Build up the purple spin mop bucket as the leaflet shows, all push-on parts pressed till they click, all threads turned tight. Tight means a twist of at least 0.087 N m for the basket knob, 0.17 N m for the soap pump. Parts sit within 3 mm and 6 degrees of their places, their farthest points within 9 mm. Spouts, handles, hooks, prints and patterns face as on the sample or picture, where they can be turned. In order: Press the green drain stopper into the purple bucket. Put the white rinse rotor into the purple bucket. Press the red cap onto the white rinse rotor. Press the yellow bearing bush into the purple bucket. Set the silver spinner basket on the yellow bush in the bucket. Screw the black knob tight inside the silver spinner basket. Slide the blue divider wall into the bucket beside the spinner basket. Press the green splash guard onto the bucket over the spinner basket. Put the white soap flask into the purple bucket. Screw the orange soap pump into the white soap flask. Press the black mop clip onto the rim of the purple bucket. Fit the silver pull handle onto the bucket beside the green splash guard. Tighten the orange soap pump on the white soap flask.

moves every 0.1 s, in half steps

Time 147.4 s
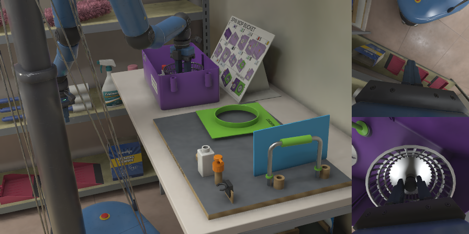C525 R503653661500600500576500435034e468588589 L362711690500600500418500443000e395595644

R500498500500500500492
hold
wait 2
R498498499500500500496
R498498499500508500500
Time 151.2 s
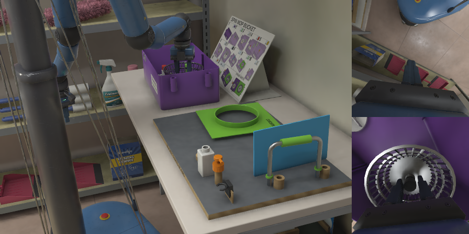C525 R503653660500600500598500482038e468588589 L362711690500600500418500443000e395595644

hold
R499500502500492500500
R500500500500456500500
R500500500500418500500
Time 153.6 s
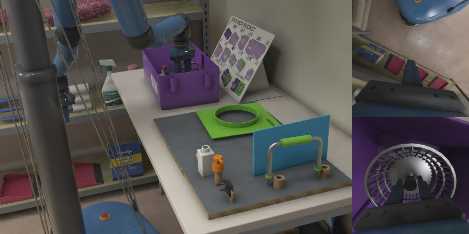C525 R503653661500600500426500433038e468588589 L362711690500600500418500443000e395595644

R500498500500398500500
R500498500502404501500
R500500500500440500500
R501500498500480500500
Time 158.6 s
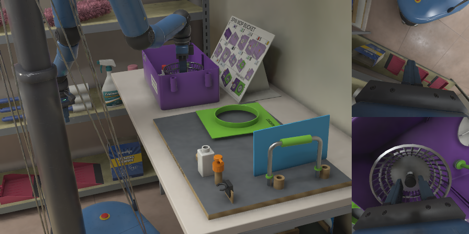C525 R503649660500600500504500600042e468588588 L362711690500600500418500443000e395595644

R506448487
R513442471
R527444446
R538454423
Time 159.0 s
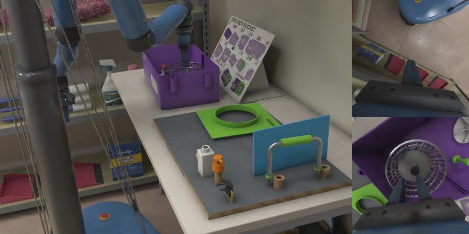C525 R506637654500600500504500600032e468589584 L362711690500600500418500443000e395595644

R543466410500498500500
R545476406499496497500
R548484405500494496500
R549490403500492496500
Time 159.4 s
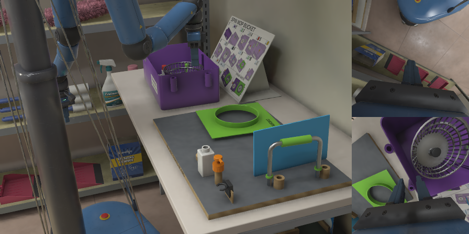C525 R516630634501600501502499600032e466593573 L362711690500600500418500443000e395595644

R549492403500492496500
R548494405500492496500
R549496403500492496500
R549498403501492494500
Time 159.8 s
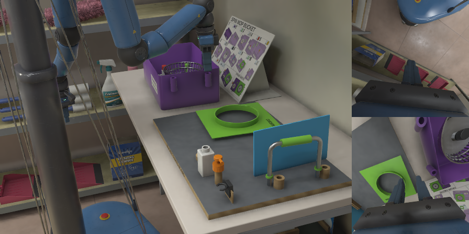C525 R527629612504600502495498600032e464594565 L362711690500600500418500443000e395595644

R549498403501492494500
R549498403498492495500
R549500403498492495500
R549500403500492496500
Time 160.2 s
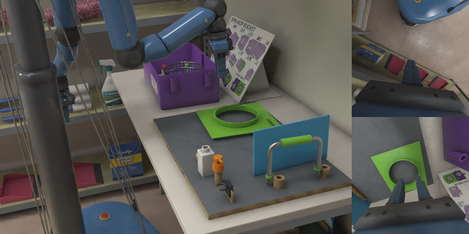C525 R537628591508600503489498599032e462595560 L362711690500600500418500443000e395595644

R549500403500492496500
R549500402498492495500
R549500402498494495500
R549498403500494496500
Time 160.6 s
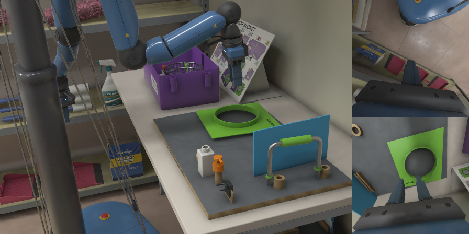C525 R548628570511599504483498599032e466594558 L362711690500600500418500443000e395595644

R549498403500492496500
R549500402498492495500
R549498402498492495500
R549498403498492495500
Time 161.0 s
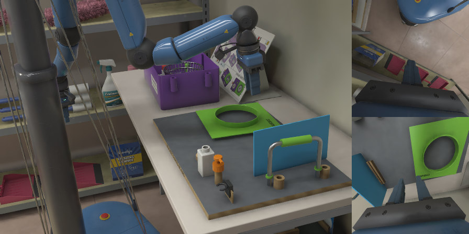C525 R558628548514599505477498597032e474593553 L362711690500600500418500443000e395595644

R549500403500492496500
R549500403500492496500
R549502403498492495500
R548504405498494495500
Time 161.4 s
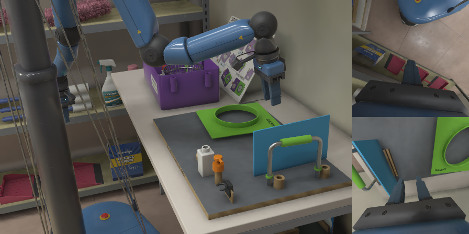C525 R569628527517598506471499596032e485589546 L362711690500600500418500443000e395595644

R546508409500496496500
R542512418499496497500
R529514441
R518514464
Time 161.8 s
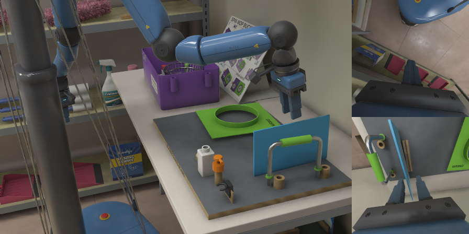C525 R577631509518598507468499595032e494583537 L362711690500600500418500443000e395595644

R508508486
R501502498
hold
hold
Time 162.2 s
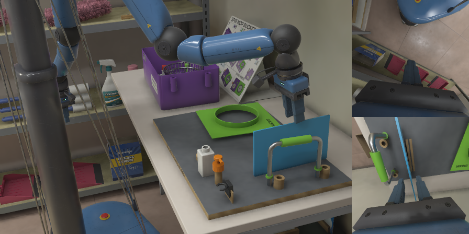C525 R579632507518598506468500595032e495582536 L362711690500600500418500443000e395595644

hold
hold
R500506500
R500516500
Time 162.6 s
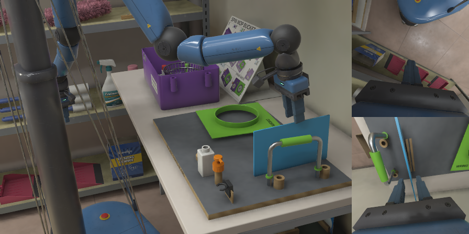C525 R579632507518598506468500595032e495582536 L362711690500600500418500443000e395595644

R498528499
R498538499
R498544499
R498542499501500498485
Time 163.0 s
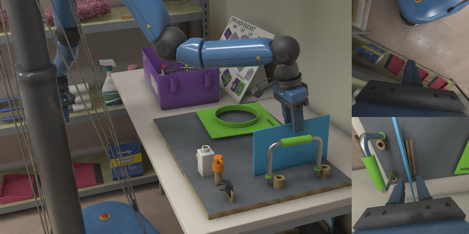C525 R578640507518598506468500595032e495582537 L362711690500600500418500443000e395595644

R500532500
R500520500
R500508500
hold
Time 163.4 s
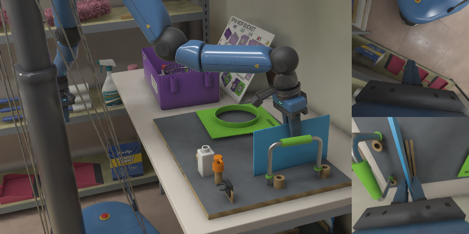C525 R578646507519598507468500595017e494582536 L362711690500600500418500443000e395595644

hold
R500498500500500500483
hold
hold
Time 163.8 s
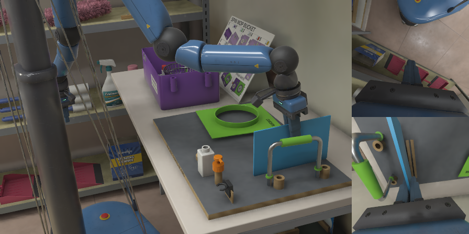C525 R579645507519598506469500595008e494582536 L362711690500600500418500443000e395595644

R498500504
hold
hold
R498484504502498501500
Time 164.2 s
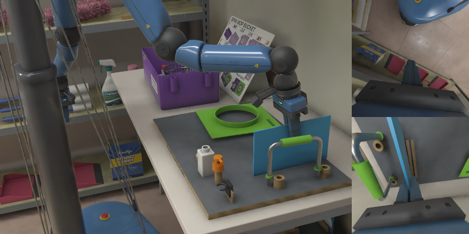C525 R578645507519598505469501595008e494583537 L362711690500600500418500443000e395595644

R498468504
R499450502
R497442507
R484454530
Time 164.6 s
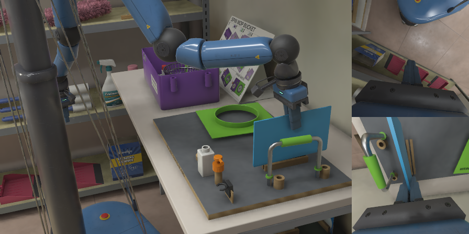C525 R578637508519598507468500595008e494583537 L362711690500600500418500443000e395595644

R472472556
R462478577
R458478591
R458476597
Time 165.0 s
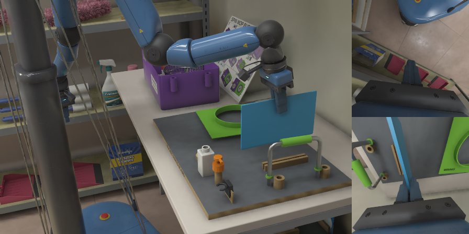C525 R571631523519598506468500595008e485589545 L362711690500600500418500443000e395595644

R461470599
R464466598
R467466597501502498500
R470464599500502496500
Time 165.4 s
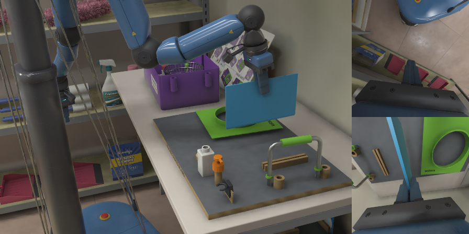C525 R562625545520598506469501595008e476592552 L362711690500600500418500443000e395595644

R470462599
R470462599502502496500
R470464599502502495500
R470466599504502495500
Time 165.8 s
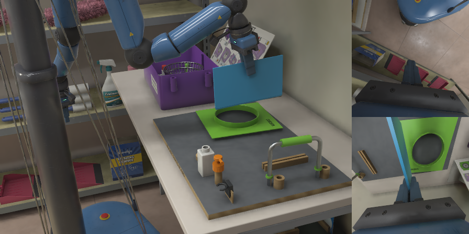C525 R556617567523597506470501595008e470594557 L362711690500600500418500443000e395595644

R471468601504500495500
R470470603504500495500
R469472602504502495500
R467474601
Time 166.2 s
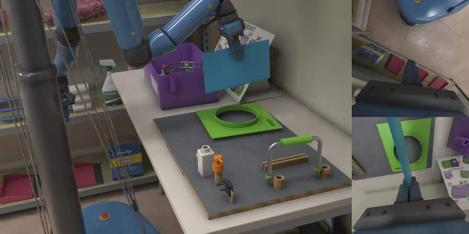C525 R549610589526596508471500596008e468594561 L362711690500600500418500443000e395595644

R466478603505500498500
R466480603506500496500
R464482602505500498500
R462484603507500499500
